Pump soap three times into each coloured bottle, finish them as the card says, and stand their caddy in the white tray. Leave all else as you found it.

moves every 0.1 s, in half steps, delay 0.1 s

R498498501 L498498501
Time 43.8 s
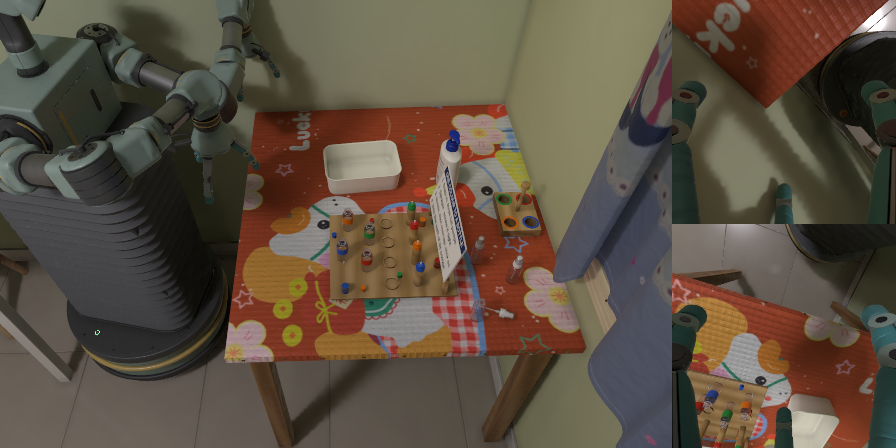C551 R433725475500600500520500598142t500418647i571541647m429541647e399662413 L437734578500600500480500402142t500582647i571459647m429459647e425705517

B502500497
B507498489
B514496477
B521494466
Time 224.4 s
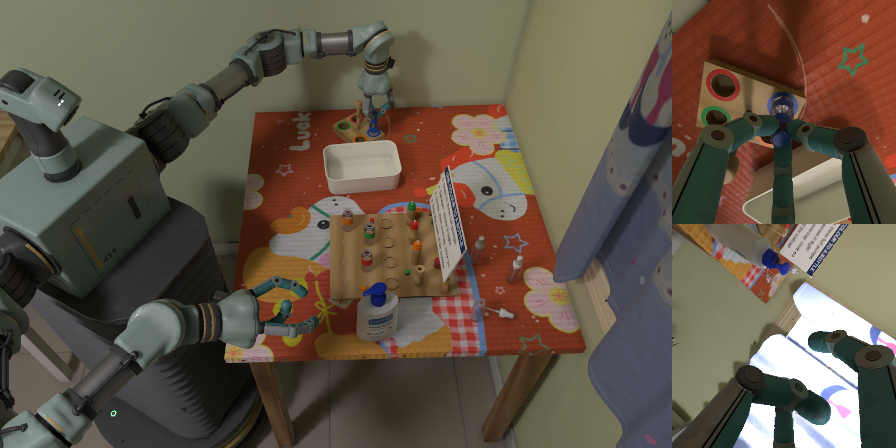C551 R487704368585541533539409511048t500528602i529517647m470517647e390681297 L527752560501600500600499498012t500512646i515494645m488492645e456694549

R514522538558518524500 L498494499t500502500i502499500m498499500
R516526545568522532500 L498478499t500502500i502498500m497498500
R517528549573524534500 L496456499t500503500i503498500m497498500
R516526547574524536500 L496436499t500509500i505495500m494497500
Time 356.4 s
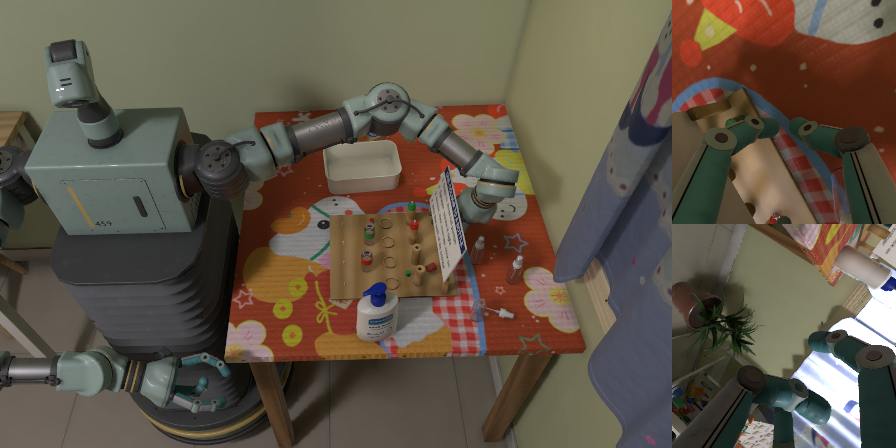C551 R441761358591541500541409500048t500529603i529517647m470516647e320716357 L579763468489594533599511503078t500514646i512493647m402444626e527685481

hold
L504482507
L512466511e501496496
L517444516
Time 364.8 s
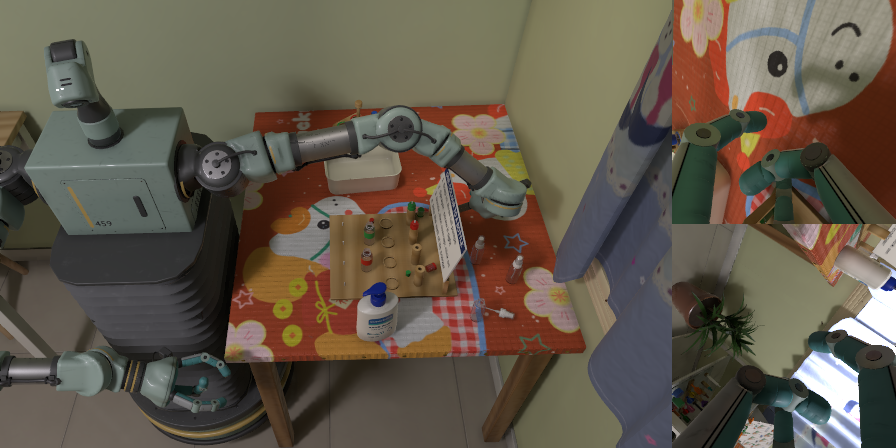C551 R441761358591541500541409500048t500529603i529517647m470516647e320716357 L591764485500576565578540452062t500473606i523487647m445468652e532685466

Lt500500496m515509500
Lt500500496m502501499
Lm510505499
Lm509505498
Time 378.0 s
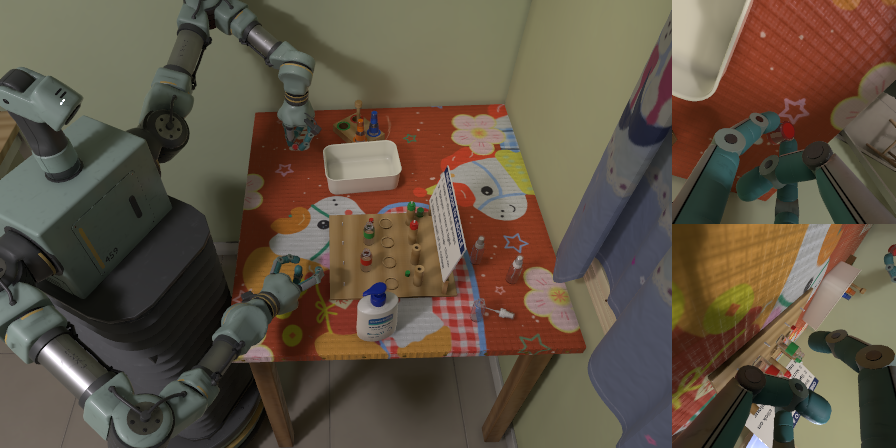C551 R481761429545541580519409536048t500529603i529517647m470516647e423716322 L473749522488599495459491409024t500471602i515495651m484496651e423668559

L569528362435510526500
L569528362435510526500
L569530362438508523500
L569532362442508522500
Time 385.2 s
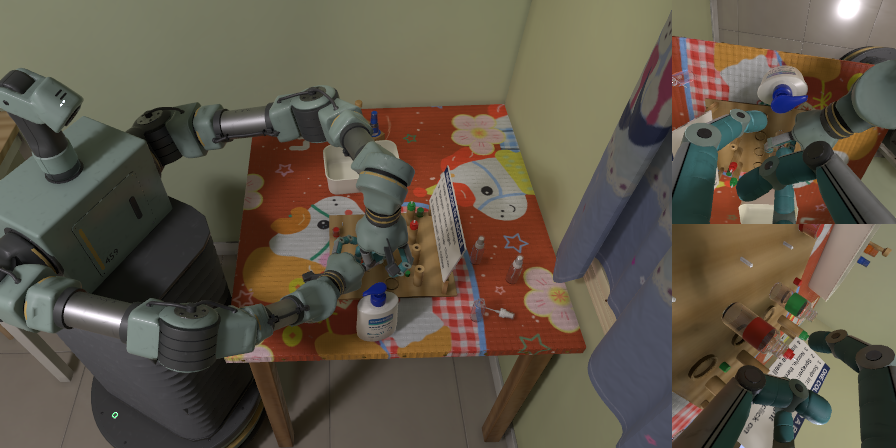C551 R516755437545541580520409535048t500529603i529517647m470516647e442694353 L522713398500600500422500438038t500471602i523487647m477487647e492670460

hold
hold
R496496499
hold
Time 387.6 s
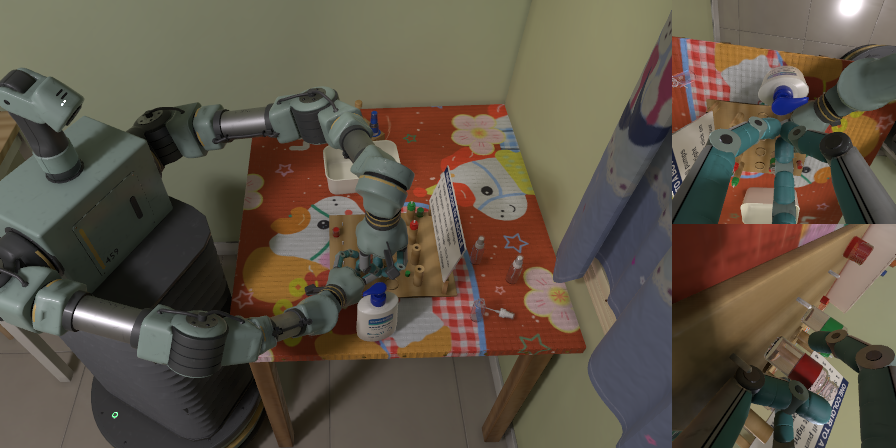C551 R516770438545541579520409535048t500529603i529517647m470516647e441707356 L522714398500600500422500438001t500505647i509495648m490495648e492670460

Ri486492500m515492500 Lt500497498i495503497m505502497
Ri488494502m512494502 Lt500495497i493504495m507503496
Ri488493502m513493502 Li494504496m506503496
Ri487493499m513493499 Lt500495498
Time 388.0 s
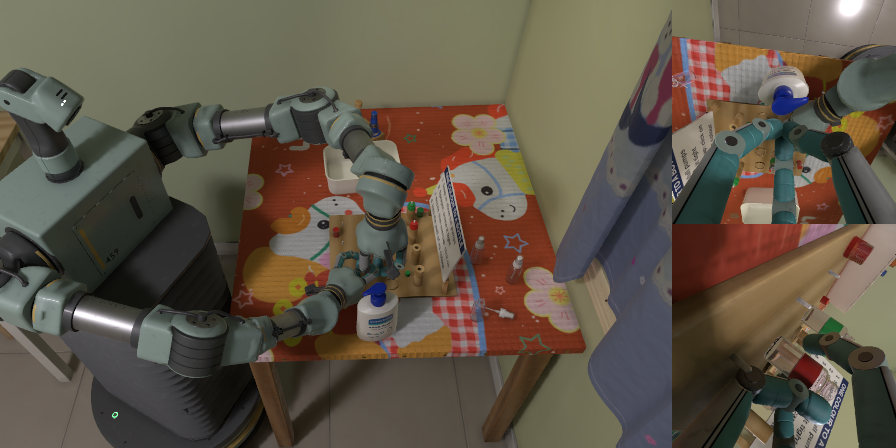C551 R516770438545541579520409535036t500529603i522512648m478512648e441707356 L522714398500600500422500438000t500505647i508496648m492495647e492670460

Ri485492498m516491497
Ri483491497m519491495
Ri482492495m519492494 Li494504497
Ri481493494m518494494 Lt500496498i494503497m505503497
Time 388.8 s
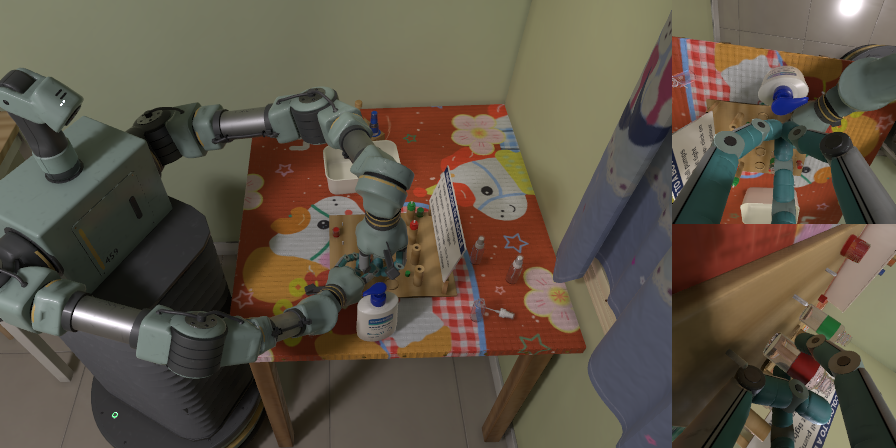C551 R516769438545540580520408535030t500529603i520509652m482507651e441707356 L522714398500600500422500438000t500505647i507495648m492495647e492670460

Lm505503497
hold
R496500499 L496498501t500497498
R494484500 L496514501
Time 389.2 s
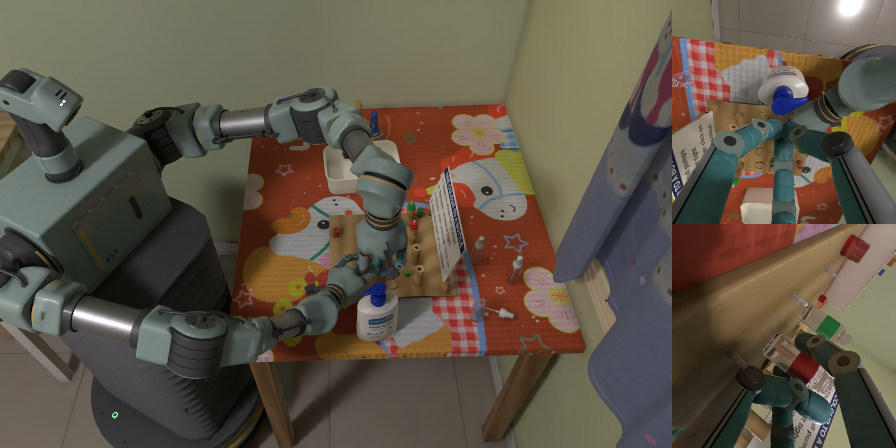C551 R516769438545540580520408535030t500529603i520509652m482507651e441707356 L522714398500600500422500438000t500505647i507495647m492495647e492670460

R487464498 L496532501m504502497
R458444494497504509500 L496544501i495502497
R423432486491506517500 L496544501
R386434474487508527500 L496530499
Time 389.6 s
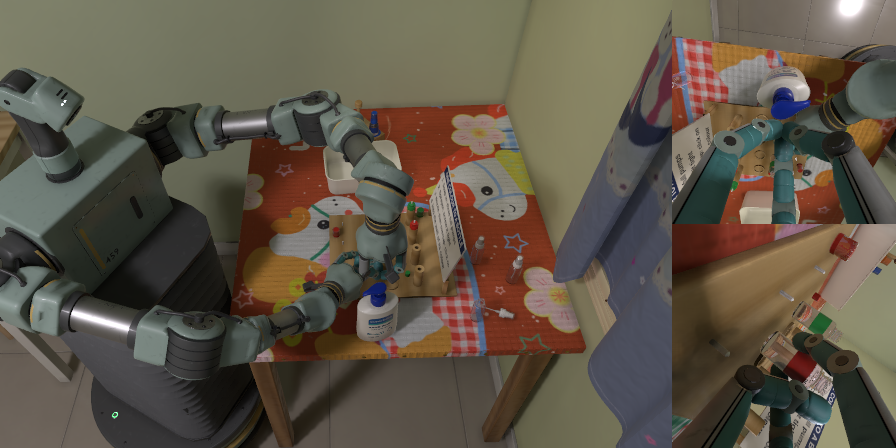C551 R514765437545541579521409535029t500529603i520506652m482504651e441703353 L522718398500600500422500438000t500505646i507495647m492495646e493673461

R365440462486510529500
R372456430483510534500
R390470400481510535500
R417484372480510537500 Lt500498498i496502497
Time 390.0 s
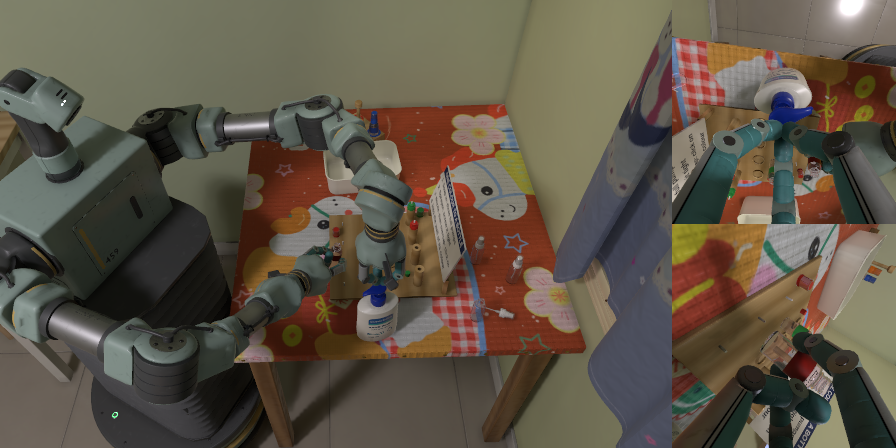C551 R495755431542554573537417541029t500529603i520506652m482504651e435689337 L522722398500600500422500438000t500505646i507495647m492495646e494676461

R439492360480512537500 Lm504502498
R474486374483512532500e478342573
R505480398485510526500e488396564 Li496502498
R524476422487506521500e493448538
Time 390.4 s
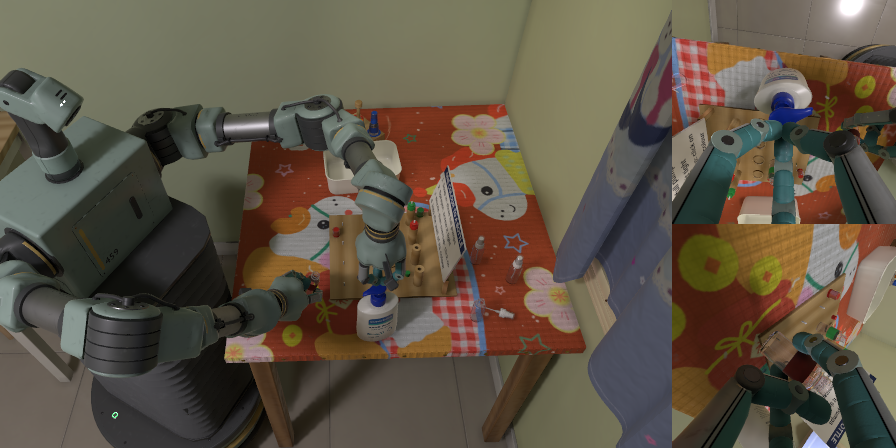C551 R484753407533571563558432546029t500529603i520506652m482504651e428657341 L522722398500600500422500438000t500505646i507495646m492495646e494676461

R532478432487504519500e495480512
R552472430487506521500e504500507
R576464427486508521500e515514514
R581466438485508519500e524524524
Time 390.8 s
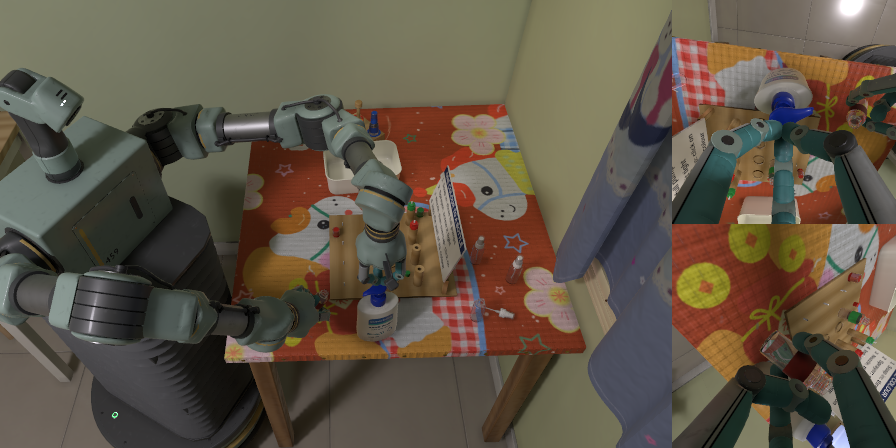C551 R491749395526578557566443549029t500529603i520506652m482504651e428654343 L522722398500600500422500438000t500505645i508495646m492495646e494676461

R570476462488506516500e530534531
R545486484
R522492497
hold
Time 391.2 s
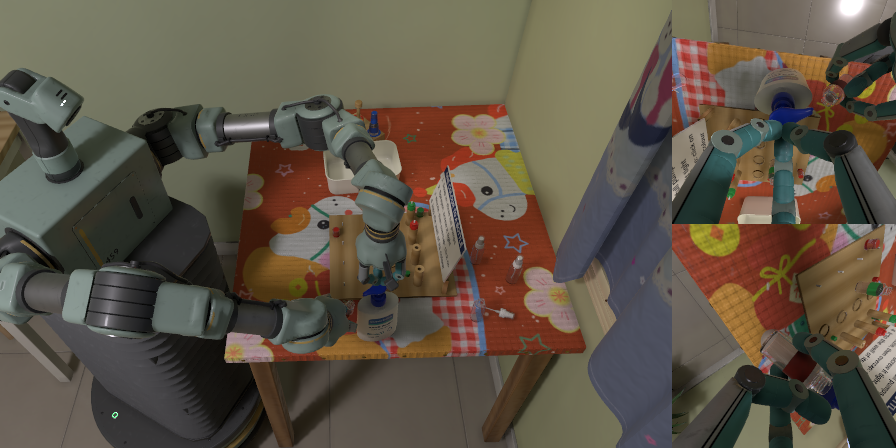C551 R501746389520583551571451550029t500529603i520506652m482504651e431657347 L522723398500600500422500438000t500505646i508495646m492495646e494676461

hold
hold
hold
hold
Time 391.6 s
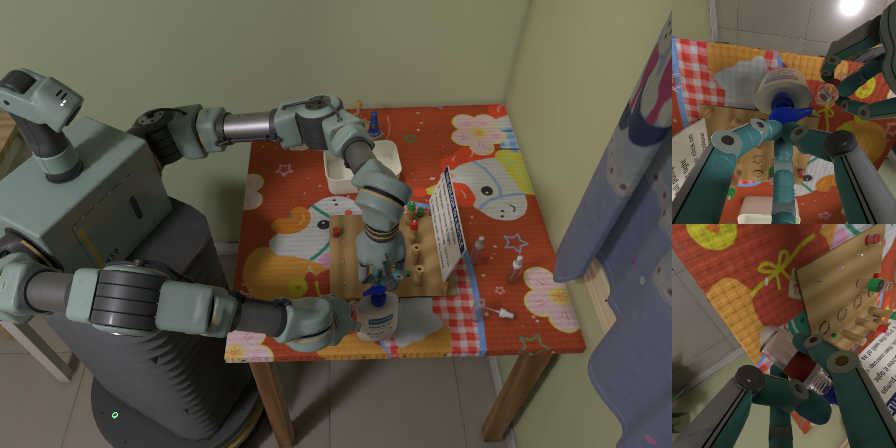C551 R503745389520583551572452550029t500529603i520506652m482504651e432658347 L522722398500600500422500438000t500505645i508495646m492495646e494676461

R505498503 L498508501
R511496507 L498518501499498498500
R516496510501500502500 L498526501
R516498510 L498524501
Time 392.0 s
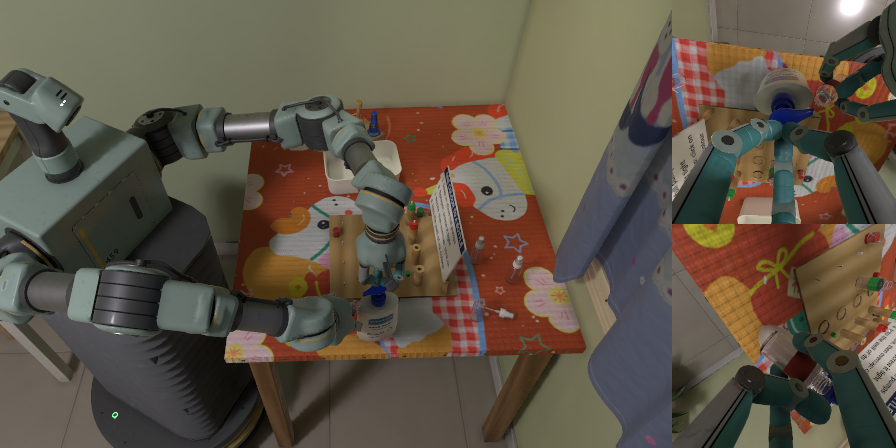C551 R504745389521583551572452550029t500529603i520506652m482504651e432658348 L522724398500600500422500438000t500505645i508495646m492495646e494677462

R510498505 L498516501
hold
hold
hold
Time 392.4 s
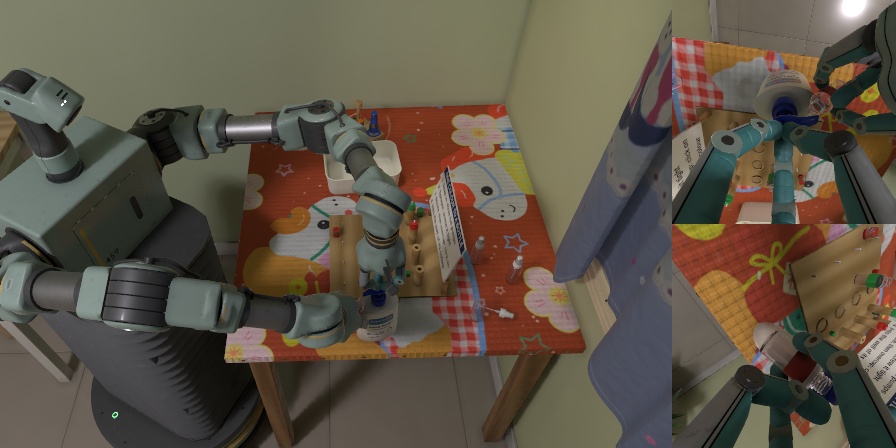C551 R506746390520584551572452550029t500529603i520506652m482504651e434660350 L522727398501600500422500437000t500505646i508495646m492495646e494679462

R493492498
R493488496
hold
hold
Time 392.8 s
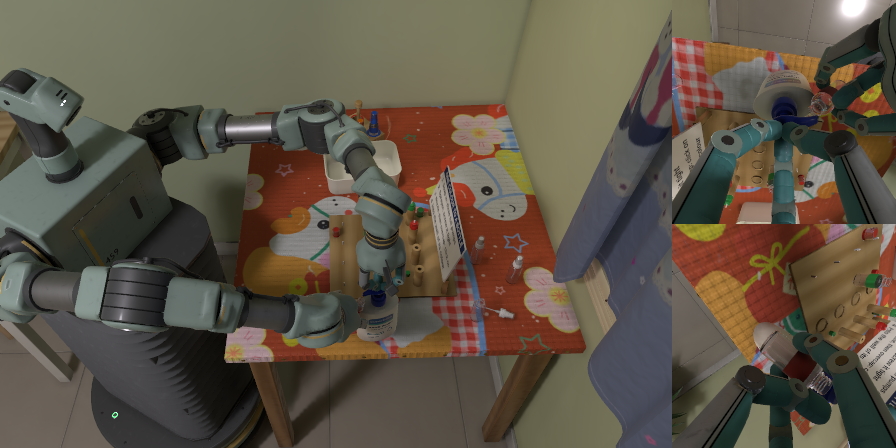C551 R506745390520583551572452550029t500529603i520506652m482504651e433659350 L522727398501600500422500437000t500505645i508495646m492495646e494679462

R495496497
hold
Lt500498499
hold
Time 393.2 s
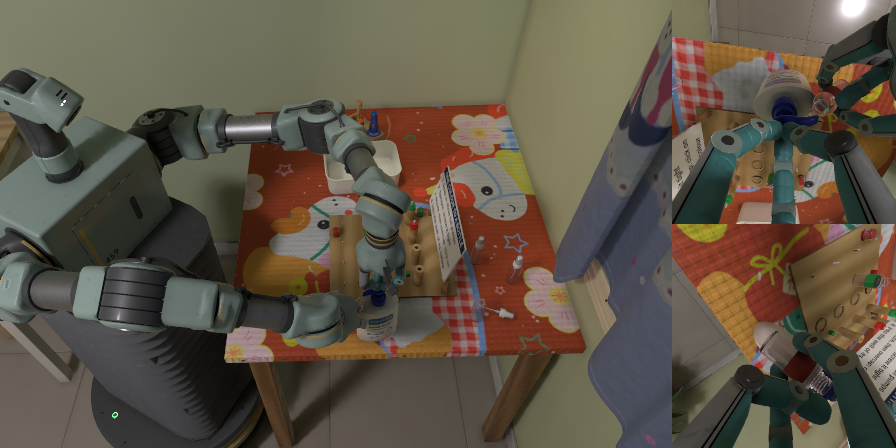C551 R505744390520583551572452550029t500529603i520506652m482504651e433659350 L522727398501600500422500437000t500505646i508495646m492495646e494679462

R496496499 L496498499
R496490499 L496500499500502500500
L496504499
R498492501 L496508499
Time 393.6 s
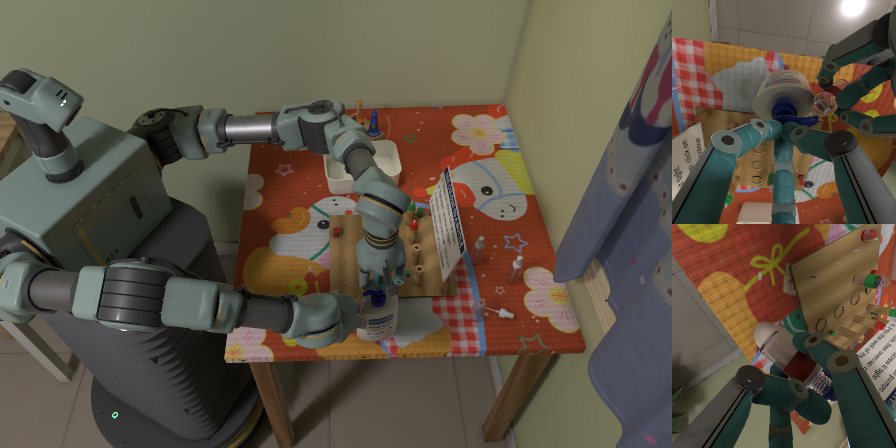C551 R505744390520583551572452550029t500529603i520506652m482504651e433659349 L522728398501600500422500437000t500505646i507495646m492495646e494680462

R498498501 L496514499
R498502501 L498520499t500483490i478512484m521512485
L498522499501500502500t500470477i463521463m536521464
R498504499 L498524499t500464467i458525447m542525448
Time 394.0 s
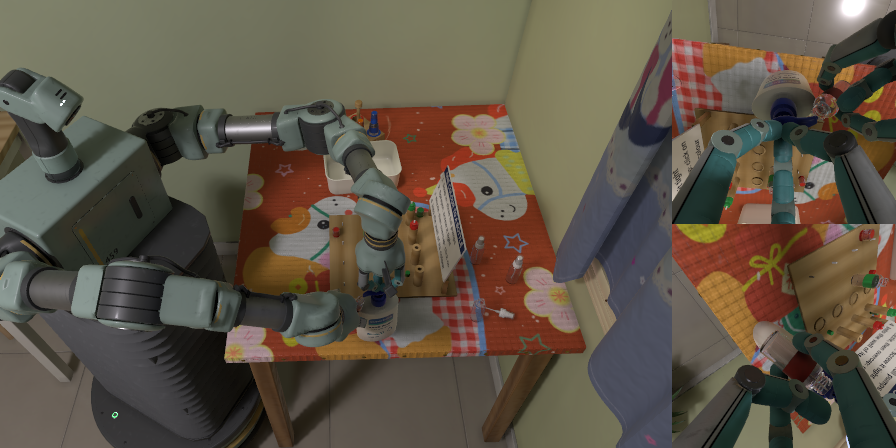C551 R505743390520583551572452550029t500529603i520506652m482504651e433659350 L522729398501600500422500438000t500504645i507495646m493495646e495680462

L500524500m541525449
L500528500t500465468
L500526500i460525449m540525450
hold
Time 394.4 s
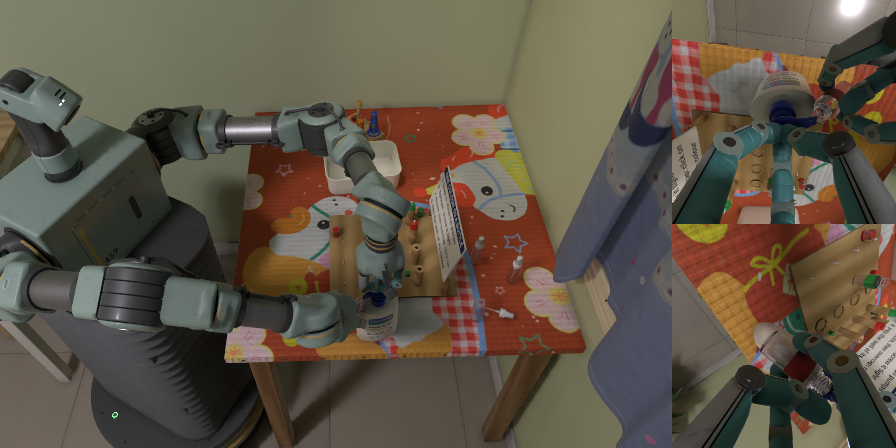C551 R505744390520583551572452550029t500529603i520506652m482504651e433659350 L522731398500600500422500438000t500502644i505495645m495495645e495682462

R499496498 L500512500t500464469i459526449m541526450
R499494498 L499494498
R500492500 L499480498e497492490
R498490501 L498472501e498490492
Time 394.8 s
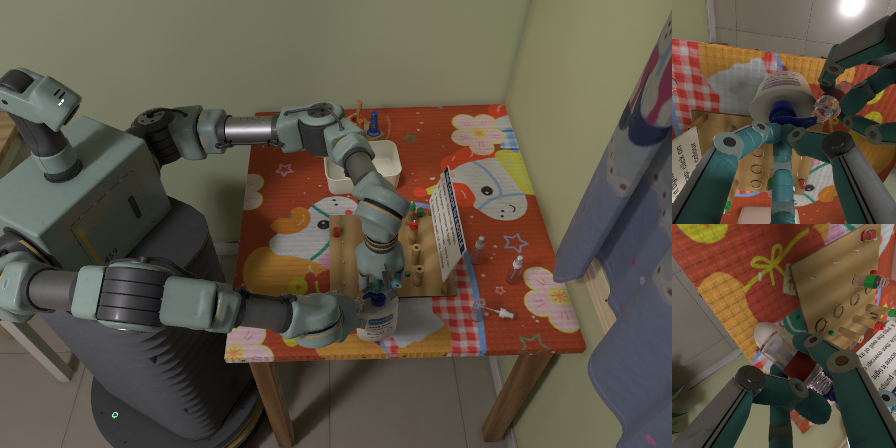C551 R505744390520583551572452550029t500529603i520506652m482504651e433659350 L522730398500600500422500438000t500502644i505495645m495495645e495681462

Li459526448
R496496501 L496498501t500464468
L496510499m541526449
R496500499 L496514499
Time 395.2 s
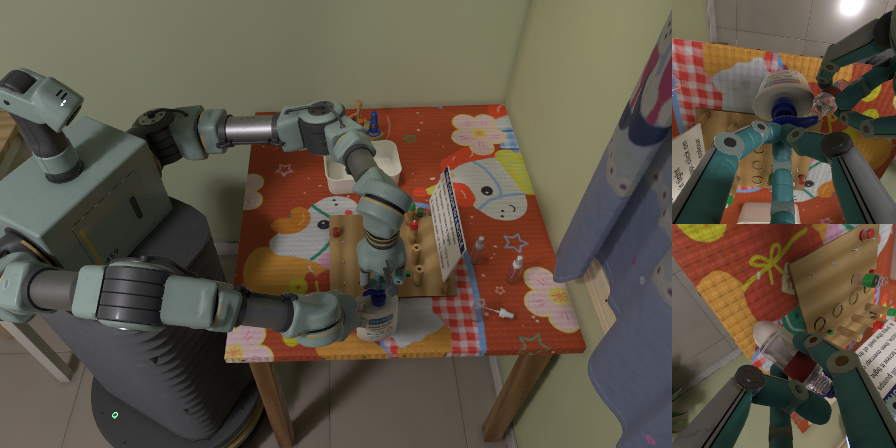C551 R506743390520583551572452550029t500529603i520506652m482504651e433658350 L522728398500600500422500438000t500502645i505494646m495495645e495680462

R496502499 L496518499
L498520499
R498502499 L498524499
R498502499 L498526499
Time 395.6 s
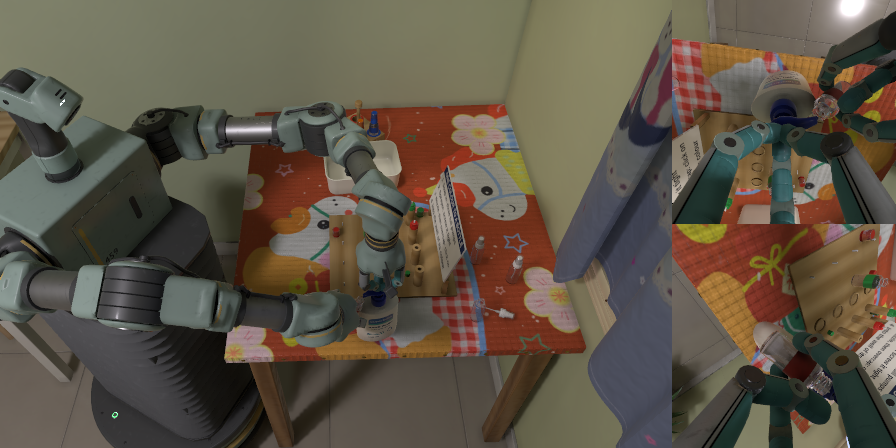C551 R505744390520583551572452550029t500529603i520506652m482504651e433659350 L522730398500600500422500438000t500502645i505494646m495495645e495682462

L498528499
L498526501
R499496498 L498514501
R499494498 L498496501
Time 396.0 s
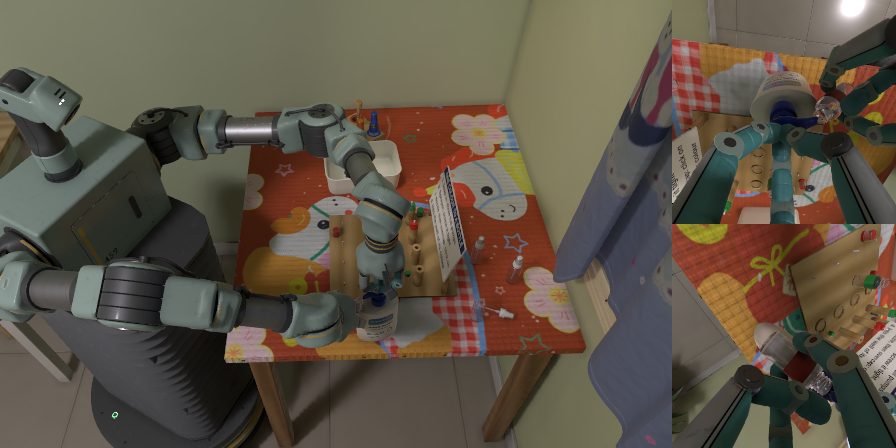C551 R505744390520583551572452550029t500529603i520506652m482504651e433659350 L522731398500600499422500438000t500502645i505494646m495494645e495682462

R500492500 L498482499
R498492501 L498472499
hold
L496496499
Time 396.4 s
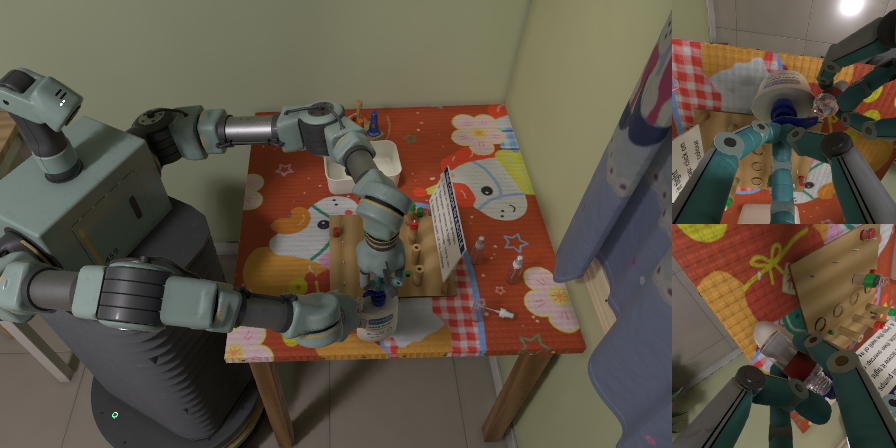C551 R505743390520583551572452550029t500529603i520506652m482504651e433658350 L522728398500600500422500438000t500502645i505494646m495495645e494680462

L496508501
R496498499 L496514501
R496500499 L496518501
R498502499 L496522501
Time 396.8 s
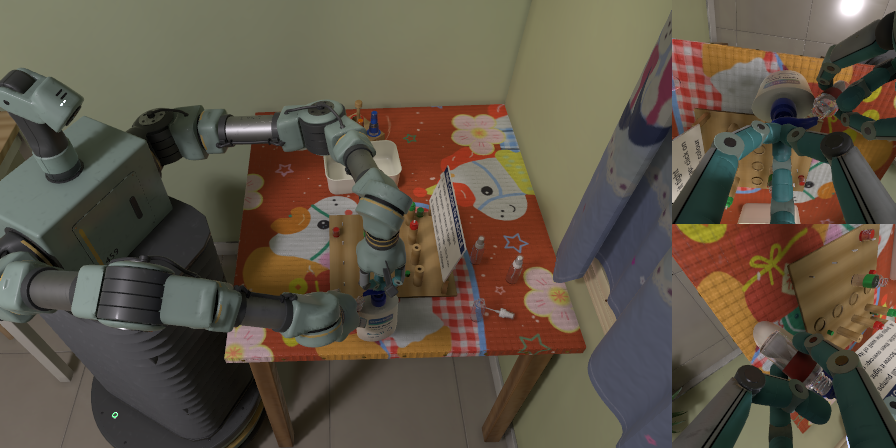C551 R505743390520583551572452550029t500529603i520506652m482504651e433658350 L522728398500600500422500438000t500502645i505494646m495495645e495680462

R499504498 L498524501
L498526501
R498502501 L498526501
L498524501
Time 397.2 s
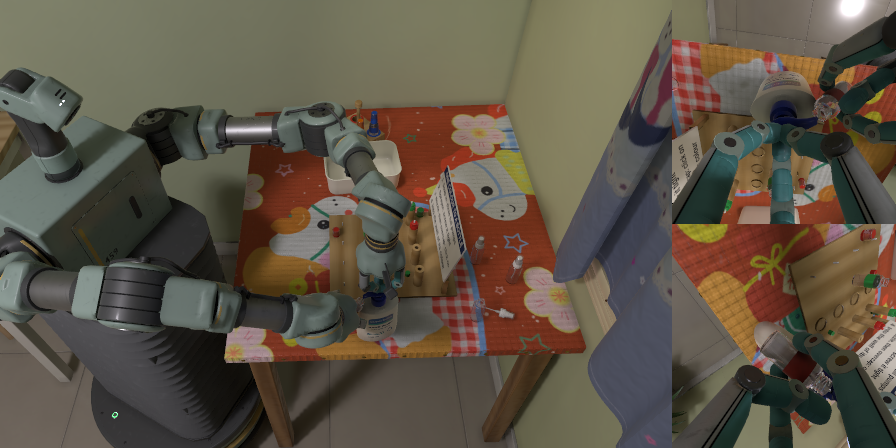C551 R505744390520583551572452550029t500529603i520506652m482504651e433659350 L522730398500600499422500438000t500502645i505494646m495495645e495682462

hold
hold
hold
hold
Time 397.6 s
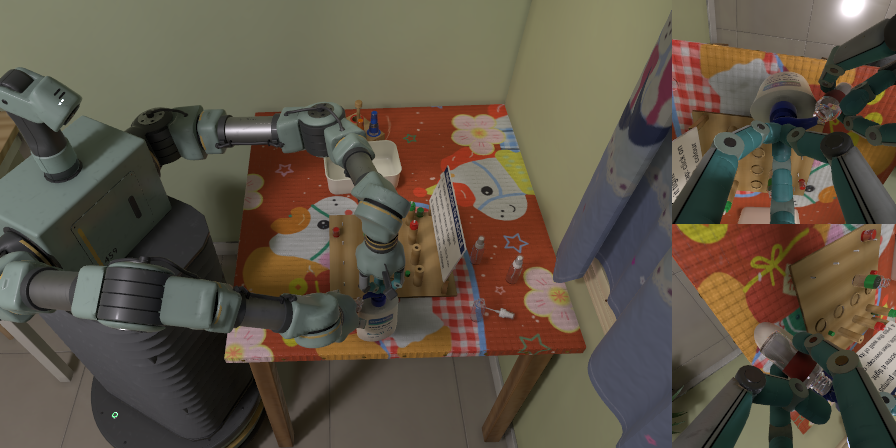C551 R505744390520583551572452550029t500529603i520506652m482504651e433659350 L522731398500600499422500438000t500502645i505494646m495495645e495682462

hold
hold
hold
hold
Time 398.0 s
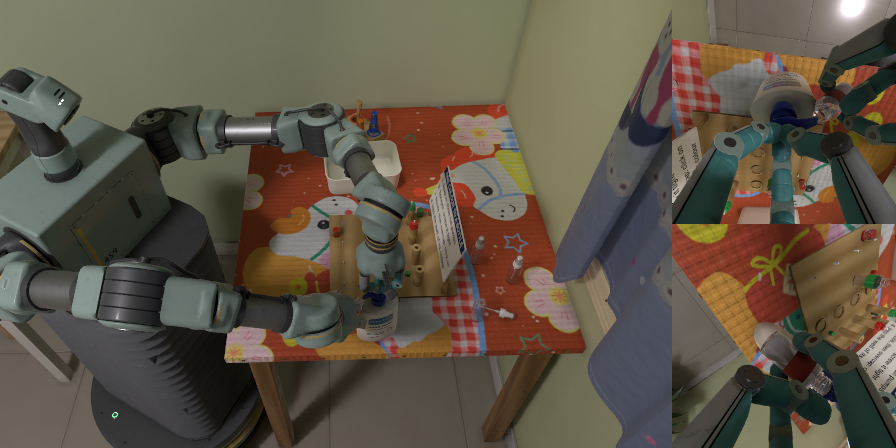C551 R505744390520583551572452550029t500529603i520506652m482504651e433659350 L522731398500600499422500438000t500502645i505494646m495495645e495682462

L498504501t500465468i459526448m540526450
R498500499 L498486501t500476480i468521466m531521467
R484500496501500498500 L496466501t500501496i493507491m507507492
R464502498505498494500 L497452505500502500500t500520501i514495500m486495501
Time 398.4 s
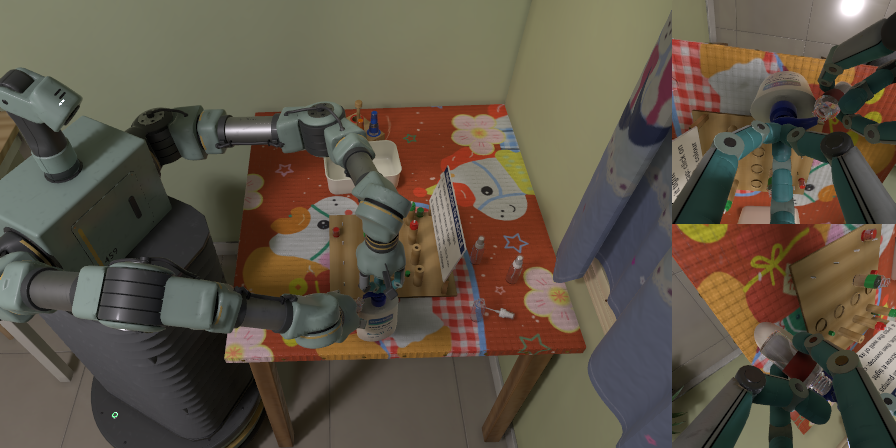C551 R505745390520583551572452550029t500529603i520506652m482504651e433659350 L522730398500600500422500438000t500502645i505494646m495495645e495681462

R446510521514490483500e477500446 L505456524500508500500t500521502i516492501m484492502
R435522549524480470500e479524429 L515466550499516498500t500517503
R431536588530474462500e490552432 L529494583500522500500e506504561
R432546613530472460500e503578443 L541518609500526500500e506518582
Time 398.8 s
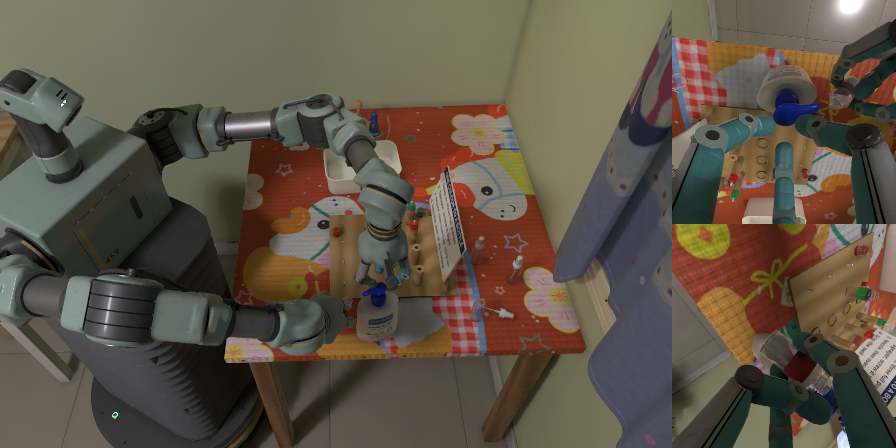C551 R499746393524578558566443550029t500529603i520506652m482504651e430658342 L523723401500600500419500441026t500523646i518490646m482490646e494676465

R433552631525472459500e513606454 L550536625500528500500e505528593
R436556634523472460500e518634463 L553546632500528500500
R437558630524470455500e515664468 L551550633500530500500
R443558615523468453500 L550550631502530499500
